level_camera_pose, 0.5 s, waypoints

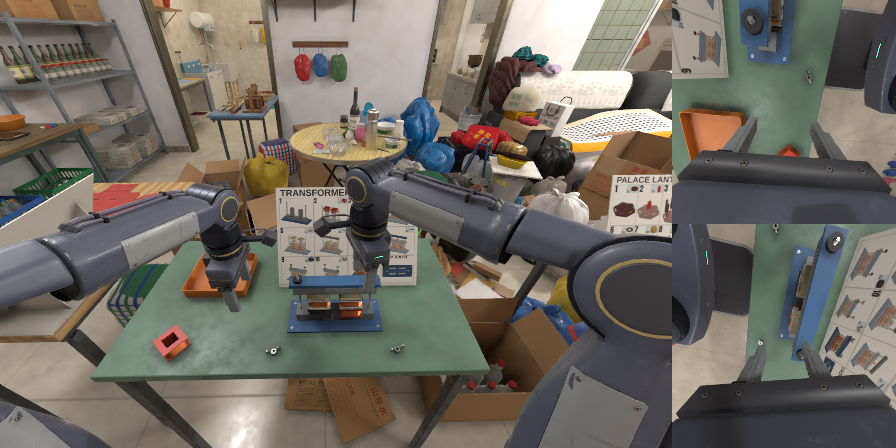R 59 420 380, 0 100 0, -29 0 96, 50. L -212 459 371, 0 100 0, 2 0 -100, 76. Base. Camera 627, 0 60 80, 100 0 0
R515605345500600500471500596050 L447615343500600500502500400076 B500500500

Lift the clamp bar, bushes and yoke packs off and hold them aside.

R500614354500600500497500600050
